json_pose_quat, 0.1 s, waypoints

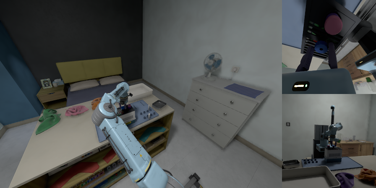R 671 -86 197, 0 -1 -100, -80 -60 0, 42. Base. Camera 17 138 729, 74 -44 -50, -51 -86 0
{"arm": {"position": [0.671, -0.086, 0.197], "rotation": [0.002, 0.895, -0.445, 0.002], "gripper": 0.042}, "base": [0.000, 0.000, 0.000]}

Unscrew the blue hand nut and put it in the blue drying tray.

{"arm": {"position": [0.670, -0.085, 0.196], "rotation": [0.002, 0.883, -0.470, 0.004]}}
